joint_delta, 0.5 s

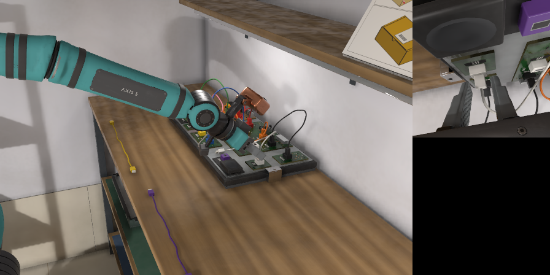R joints 26 1 115 7 17 -9, 727 -309 68, 69 -29 -67, 39 92 0, 27. Base. Camera -136 -1011 616, 63 66 -41, 72 -69 -1

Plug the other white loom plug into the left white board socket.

R497480496489519514502 B500500500
